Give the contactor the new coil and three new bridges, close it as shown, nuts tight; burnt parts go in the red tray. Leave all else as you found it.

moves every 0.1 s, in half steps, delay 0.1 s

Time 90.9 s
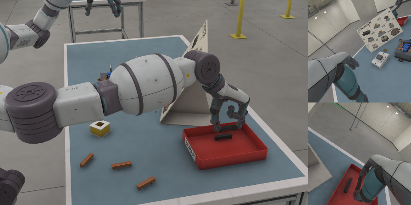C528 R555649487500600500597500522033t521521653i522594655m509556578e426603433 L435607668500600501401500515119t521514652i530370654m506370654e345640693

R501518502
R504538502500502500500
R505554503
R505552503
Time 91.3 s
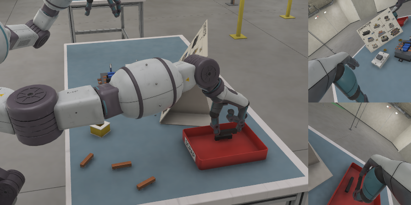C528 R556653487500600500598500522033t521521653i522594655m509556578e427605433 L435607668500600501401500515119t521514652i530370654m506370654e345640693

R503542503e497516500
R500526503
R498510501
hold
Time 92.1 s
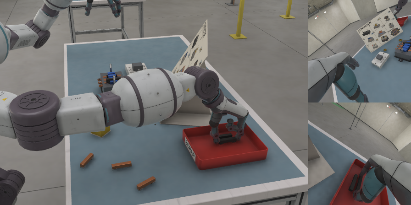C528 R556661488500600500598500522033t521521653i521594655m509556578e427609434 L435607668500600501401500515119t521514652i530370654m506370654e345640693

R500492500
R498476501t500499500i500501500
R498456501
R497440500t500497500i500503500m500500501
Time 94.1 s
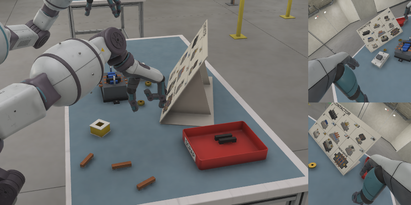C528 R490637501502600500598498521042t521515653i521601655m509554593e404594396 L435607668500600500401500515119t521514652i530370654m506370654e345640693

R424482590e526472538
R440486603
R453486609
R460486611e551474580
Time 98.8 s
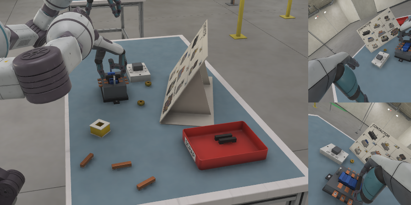C528 R457641571500600500598500521032t521520653i522593655m509553585e429586449 L435607668500600501401500515119t521514652i530370654m506370654e344640693

R514452457e484474459
R523474434
R532490416m500501498
R534502401
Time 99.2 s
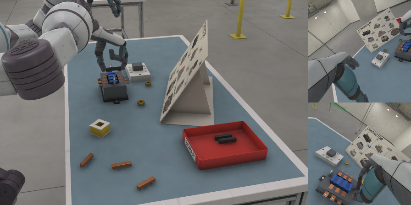C528 R460631563501600500598499521032t521520653i522593655m509553581e426580441 L435607668500600500401500515119t521514652i530370654m506370654e344640693

R537502391e465516402
R538504387t502515498m500502499e458512400
R540506389e456516404
R540510389e454520411
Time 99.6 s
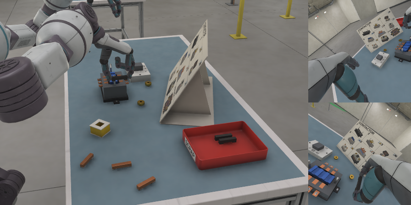C528 R467631542500600500598500521033t521520653i522593655m509555579e419584422 L435607668500600500401500515119t521514652i530370654m506370654e344640693

R540512389
R540514389
R542512389e451522429
R553510395e457516442
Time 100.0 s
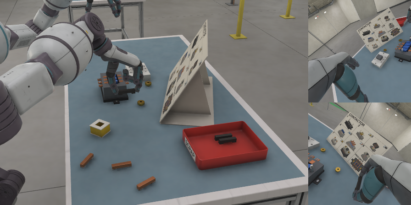C528 R475634519500600500598500521034t522520653i522593655m509556579e410589404 L435607668500600500401500515119t521514652i530370654m506370654e344640693

R565512406e467516457
R582516421e486520480
R599510438e500516497
R608514454e517514517
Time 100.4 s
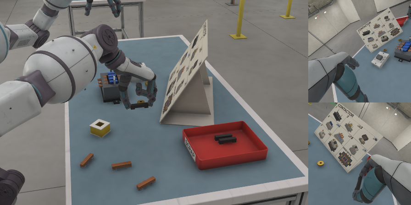C528 R488636500500600500598500521034t522520653i522593655m509556579e403593395 L435606668500600501401500515119t521514652i530370654m506370654e344640693

R614514467
R616510473
R617514475e541516549
R616512476e538508552
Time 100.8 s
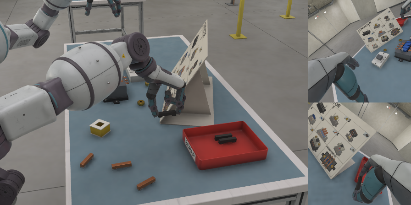C528 R510639492499600500598501522034t522520653i522593655m509556579e408596400 L435607668500600501401500515119t521514652i530370654m506370654e344640693

R617512478e543508561
R617508478e542510566
R616514476e549516577
R613508479e545512582
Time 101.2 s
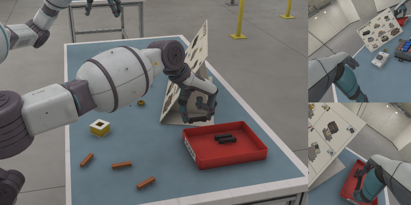C528 R534642486498600500598501522034t522520653i522593655m509556579e417598413 L435607668500600501401500515119t521514652i530370654m506370654e344640693

R601510481e542510585
R578510487
R555514491
R529522497
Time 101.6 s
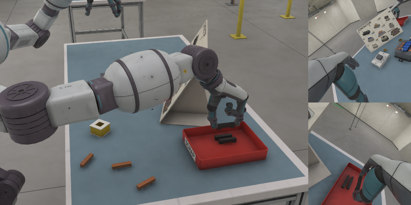C528 R554644482498600501598501522034t522520653i522593655m509556579e425600429 L436607668500600501401500515119t521514652i530370654m506370654e344640693

R513526500
R504520502
R501508502
hold
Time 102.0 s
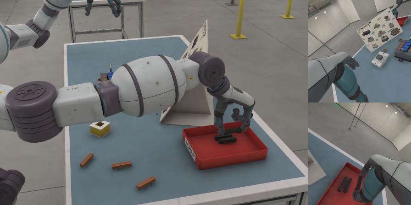C528 R558649481499600500598500521034t522520653i522593655m509556579e427603433 L435607668500600501401500515119t521514652i530370654m506370654e344640693

hold
hold
R500518500t500515498
R499538498500498500500
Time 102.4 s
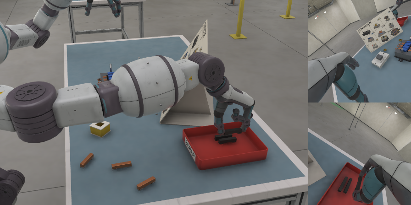C528 R558648482500600500598500521034t522520653i522593655m509556579e427603433 L435607668500600501401500515119t521514652i530370654m506370654e344640693

R499554498
R499550498500498500500e496520493
R498540501
R498524501
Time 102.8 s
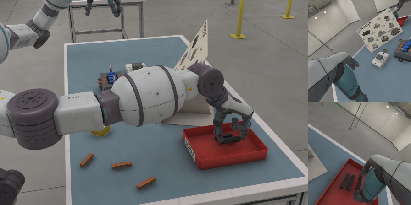C528 R558658481500600500597500522034t521520653i522593655m509556579e426608432 L435607668500600501401500515119t521514652i530370654m506370654e344640693

R500512503
hold
hold
hold
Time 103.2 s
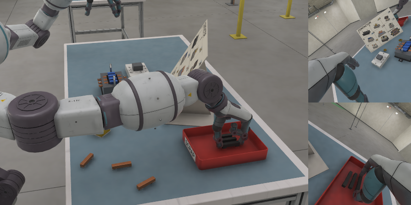C528 R558661481500600500597500523034t521520653i522593655m509556579e426609432 L435607668500600501401500515119t521514652i530370654m506370654e344640693

Rt500507499i501492499
R499498498t501500500i500499500
Rt500499500i500501500
R500492500
R500476500t499500500i500501500
R500456500t500499500i500501500
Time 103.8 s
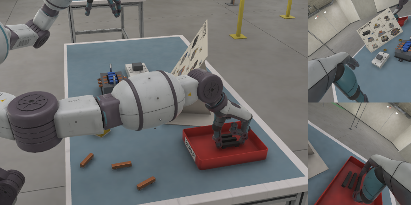C528 R557660481500600500597500523037t522519653i521595655m509556579e426609432 L435607668500600501401500515119t521514652i530370654m506370654e344640693

R497440503t500495500i500505500m500500501
R492436506t500496500i500506500m500499506
R480448520m500498509e497468490
R468466530m500498509
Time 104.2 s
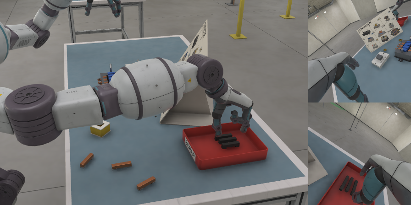C528 R556648482500600500597500523042t521515653i521600655m509555582e426604432 L435607668500600501401500515119t521514652i530370654m506370654e344640693

R463482536m500500507
R466494531m500500505
R479498518
Rm500500502
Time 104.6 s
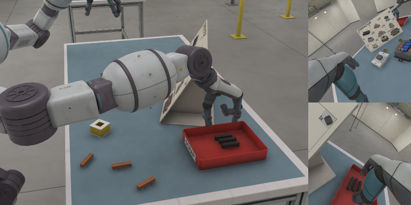C528 R550645489500600500597500523043t521514653i521601655m509554591e424601428 L435607668500600500401500515119t521514652i530370654m506370654e344640693

hold
hold
hold
Rt500493501i500510499m499502506
Rt500474499i502530493m498516528
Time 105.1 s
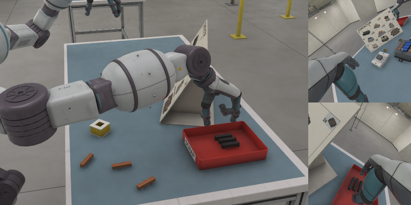C528 R549645489500600500597500523043t521514653i521601655m509554593e424601427 L435607668500600501401500515119t521514652i530370654m506370654e344640693

Rt499456490i506544485m497557547
Rt500452478i508547478m498588536
Rt499466478m499582512
Ri503516489m500549494
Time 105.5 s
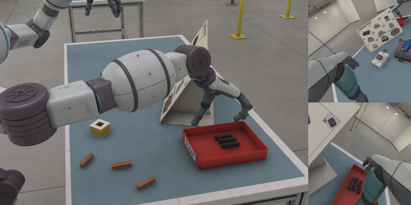C528 R549645489500600500597500523119t521468642i528651637m506622642e424601427 L435607668500600501401500515119t521514652i530370654m506370654e344640693

Rt500490491i501505496m500525491
Rt502498497
hold
R497500500500498500500t501502501i500497503m500498502
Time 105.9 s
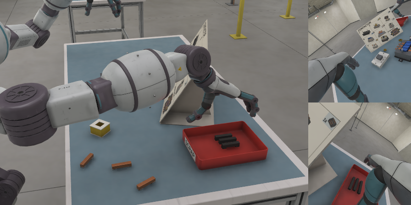C528 R549645489500600500597500523119t521456630i529660631m506660632e424601427 L435607668500600501401500515119t521514652i530370654m506370654e344640693

R482498500499494498500t500506504i500493506m500493506
R460496502497490497500t500508509i500490509m500490509
R430492501496484495500t500510509i500494505m500495504e466494432
R406488500498478494500t500504505i500495505m500495505e454494414
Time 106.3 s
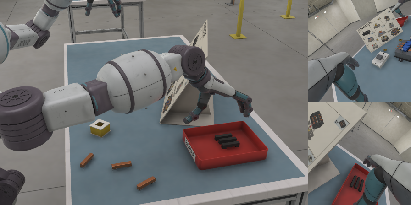C528 R544645489502600499596499527119t522462637i529652638m506652639e422601423 L435607668500600500401500515119t521514652i530370654m506370654e344640693

R389486499498474494500t500503503i500496504m500496504e446496407
R383486501496472495500e441500411
R382486502496470495500t500502501e443502420
R382486502496470495500i501498500m500499500e443502425
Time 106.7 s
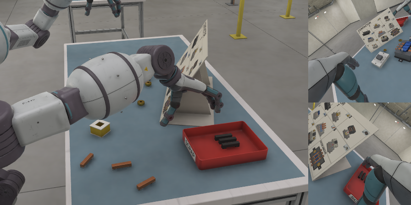C528 R523642489508600496590495544119t522467641i529648642m506648643e412600405 L435607668500600500401500515119t521514652i530370654m506370654e344640693

R381488501496470495500i500497501m500498500e442502431
R381488501496470495500t500499499i501500500m500500499e442500437
R382488500496472495500t499500500i500501500m501500500e440498441
R382488500496472495500t500501500m500501500e442498447
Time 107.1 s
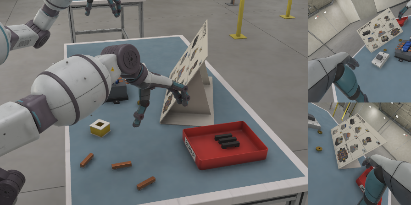C528 R499639489514599495578492562119t522468641i530646643m506647643e400601390 L435607668500600500401500515119t521514652i530370654m506370654e345640693

R383488501496470495500e439496449
R385490503495470497500
R391482513496470495500
R396492525495470497500
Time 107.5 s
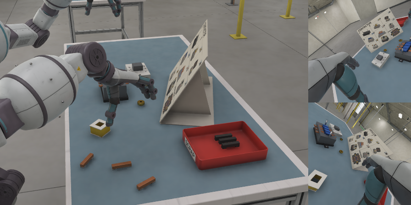C528 R476636490521598495564490576119t522469641i530647643m506648643e387600379 L435606668500600500401500515119t521514652i530370654m506370654e344639693

R416486549495468494500e493494495
R435486572495468494500e520486515
R459488594493468495500e551484539
R478486607495470494500e566482554
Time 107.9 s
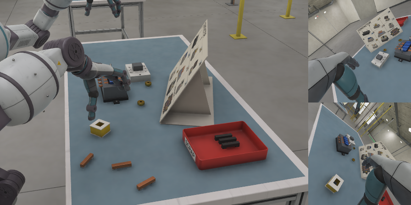C528 R460634500527596497545491589119t522469641i530647643m506648643e384600377 L435607668500600501401500515119t521514652i530370654m506370654e344640693

R487488612496470495500e576484569
R489490614496470495500e575488570
R490490613496470493500e574490579
R490496613496472493500e570490580
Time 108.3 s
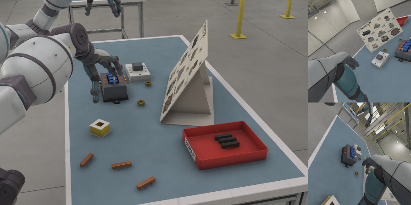C528 R458631523531595499525493596119t522469641i530647643m506648643e399596390 L435607668500600501401500515119t521514652i530370654m506370654e344640693

R489498614496472493500e567492583
R490498616496472493500e565490589
R490500616495470491500e560492590
R490500613497472490500e556498594
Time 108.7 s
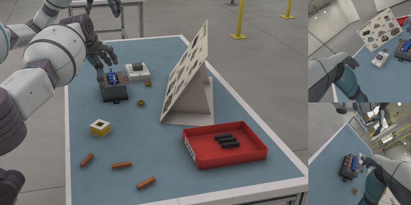C528 R456631547536593502505496600119t522469641i530647643m506648643e412594407 L435607668500600501401500515119t521514652i530370654m506370654e344640693

R490500610498472491500e550500594
R491500604498474494500e543498589
R492502587498478494500e534500578
R494508568498482494500e524504560
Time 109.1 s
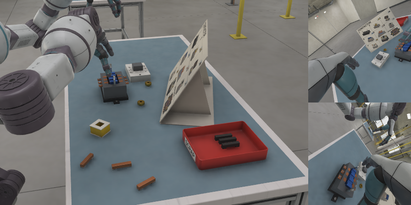C528 R454631569539592507486499599119t522469641i530647643m506648643e423593426 L435607668500600501401500515119t521514652i530370654m506370654e344640693

R496524542499488496500e515512537
R498540525500494497500
R499548511502498499500
R498542504
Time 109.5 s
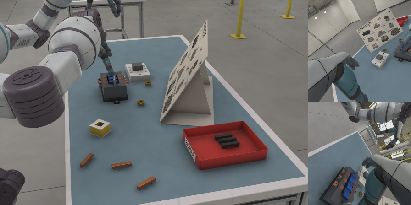C528 R453636577541591509479500598119t522469641i530647643m506648643e427594436 L435607668500600501401500515119t521514652i530370654m506370654e344640693

R500526500
hold
hold
hold
hold
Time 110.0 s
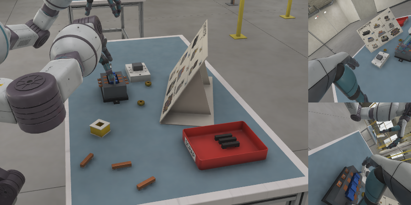C528 R453641578541591509479500598119t522469641i530647643m506648643e427598436 L435607668500600501401500515119t521514652i530370654m506370654e344640693

R500516500
R499532498
R499548498e500520497
R500550497
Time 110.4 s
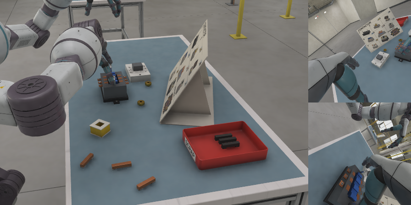C528 R453645578541591509479500598119t522469641i530647643m506648643e427600436 L435607668500600501401500515119t521514652i530370654m506370654e344640693

R500546497
R499538498
R500522500
hold
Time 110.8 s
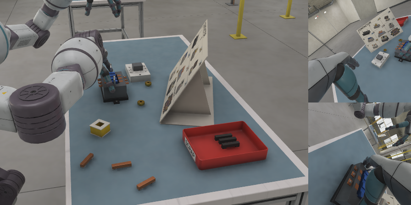C528 R453654577541591509479500598119t522469641i530647643m506648643e427605435 L435607668500600501401500515119t521514652i530370654m506370654e344640693

hold
hold
Rt500504503i500496503m500496503
Rt500505503i500494504m500495504
Ri500494504m500495504
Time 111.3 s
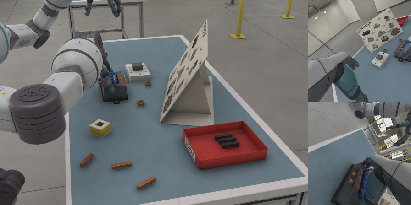C528 R453654577541591509479500598119t522471643i530645644m506646645e427606435 L435607668500600501401500515119t521514652i530370654m506370654e344640693

Ri500494504m500495504
Ri500500501m500495504
Rt500501501i500501499m500494503
Rt500503502m500494503
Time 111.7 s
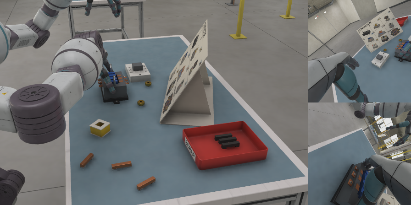C528 R453654577541591509479500598119t522475645i530642647m506639650e427606435 L435607668500600501401500515119t521514652i530370654m506370654e344640693

Rt500504502m500494503
Rt500504502m500499500
Rt500500499m500499500
Rt500510503i500493503m500495501
Rt500521506i500485505m500489502
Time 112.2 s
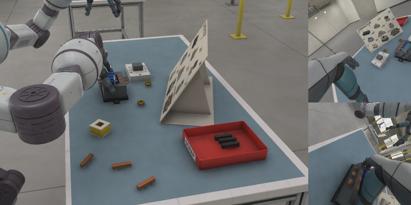C528 R453654577541591509479500598119t522477646i530642646m506637651e427606435 L435607668500600501401500515119t521514652i530370654m506370654e344640693

Rt500530507i499480506m500486502
Rm500486502
R500496500t501529506m500486502
R500488500i500485505
R500470500m500485502
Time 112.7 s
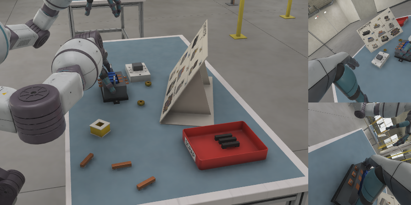C528 R453654577541591509479500598119t521481648i529637648m506635652e427605435 L435607668500600501401500515119t521514652i530370654m506370654e344640693

R500450500t498528505
R500432500e498458501
R500420500e497450500
R498414501e497452503
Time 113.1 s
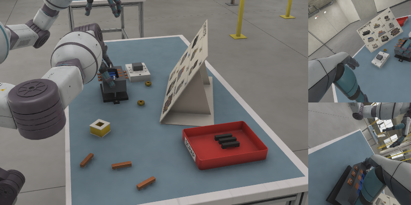C528 R453645577541591509479500598119t523482648i530638647m506636652e427601435 L435607668500600501401500515119t521514652i530370654m506370654e344640693

R497416500e497456505
R498428501e497460505
R498442507t497526504i500483505e499468511
R496458517e503478519
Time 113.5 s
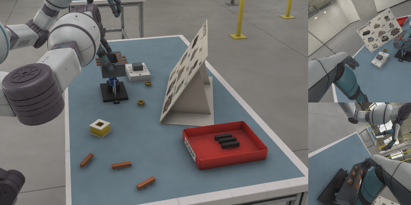C528 R453629577541591509479500598119t523482649i530638647m506637652e426592436 L435607668500600501401500515119t521514652i530370654m506370654e344640693

R490476529e506482529
R488488544e509484539
R483494561t496525504i500482506m500482503e512482555
R479498572e514486567
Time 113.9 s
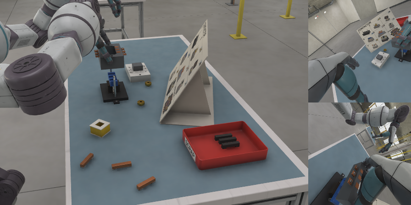C528 R452623583541591509479500598119t523483649i530639647m506637652e428588441 L435607668500600501401500515119t521514652i530370654m506370654e344640693

R476498580e513484575
R476500583e511488579
R477500585e509488579
R477500585502498499500t496524504e506486579
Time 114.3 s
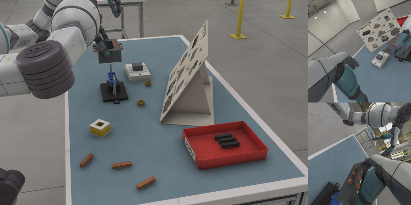C528 R447624598541591509479500598119t522483649i530639647m506637652e430585456 L435607668500600501401500515119t521514652i530370654m506370654e344640693

R476504583e498464575
R477512579e492454572
R478524573e496478566
R480540564e501506557
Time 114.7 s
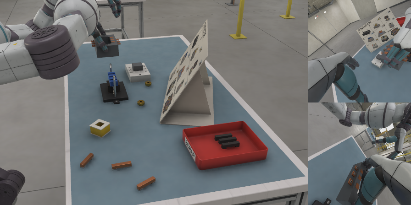C528 R443625615541591509478500598119t521482649i530638647m506637652e430579472 L435607668500600501401500515119t521514652i530370654m506370654e344640693

R485558554e504526551
R488568544e503530544 Le504504499
R489574540e507544539 Le506502498
R491570533e507554530
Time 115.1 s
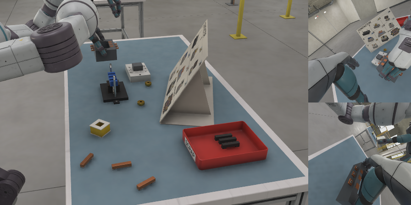C528 R440636627541591509478500598119t521482649i530638647m506637652e430582484 L435607668500600501401500515119t521514652i530370654m506370654e345640693

R491572523
R494562515
R498550507
R500538500t499525504m500482502
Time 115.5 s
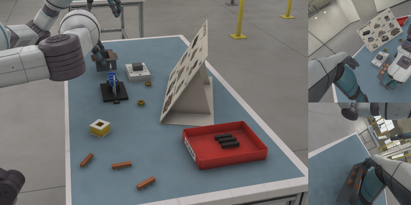C528 R438650633541591509478500598119t521482649i530638647m506637652e432592490 L435607668500600501401500515119t521514652i530370654m506370654e345640693

R499526498
R499516498
hold
hold
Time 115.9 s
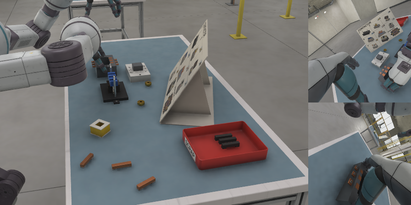C528 R438657633541591509478500598119t521482649i530638647m506637652e432596490 L435607668500600501401500515119t521514652i530370654m506370654e345640693

hold
R500500500t499518504i500487505m500486502
R500498500t500506502i500495502m500495501
Rt500499500i500499500m500501500
R500494500i500500499
R500476500t500500499i500500499m500501499e499484498
R500456500i500501499m500501499e497472500
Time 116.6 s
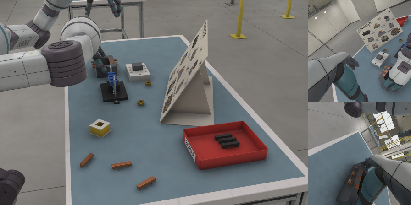C528 R438657633542591509478500598119t522479648i530640646m506638652e432596490 L435607668500600501401500515119t521514652i530370654m506370654e345641693

R500430500t498498498i500503498m500503497e495458494
R499414498t500493496i500508495m500507494e493452498
R502412496t503490495i500509494m500509492
R504432489t501492496i500507496
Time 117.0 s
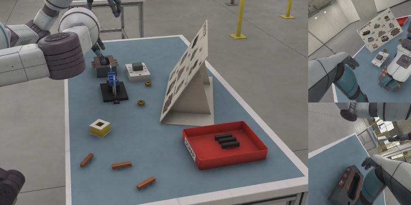C528 R438644633542590510478500598119t521477646i530643644m506642649e431588489 L435606668500600501401500515119t521514652i530370654m506370654e345640693

R509452474t499496498i500503499
R514470457t498498499i500500501m499500500
R516484450i500498501e501488452
R512490456i500497502e501490457
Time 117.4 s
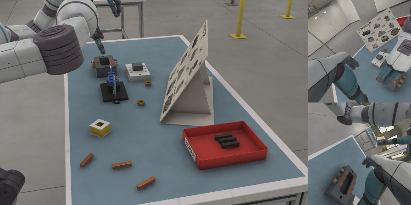C528 R439633628542590510478500598119t522469642i530649641m506648643e431584484 L435607668500600500401500515119t521514652i530370654m506370654e345641693

R507496474e501498473
hold
hold
hold
